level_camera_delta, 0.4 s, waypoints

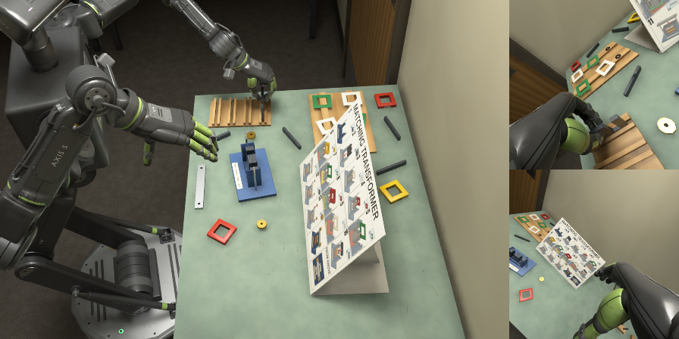R -186 735 659, 0 100 0, 97 0 22, 96, tips 15 -12 123, 21 106 124, 4 106 125, -13 107 122, -28 104 102. L -50 1162 1268, 0 100 0, -100 0 1, 7, tips 15 -35 124, 24 -58 126, 6 -57 126, -10 -40 66, -22 -39 60. Base. Camera 1234, -5 77 64, 100 6 0

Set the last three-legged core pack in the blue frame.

L500500500500500500493t501488496i499508498m500507497r500500499l501500498 B500500500
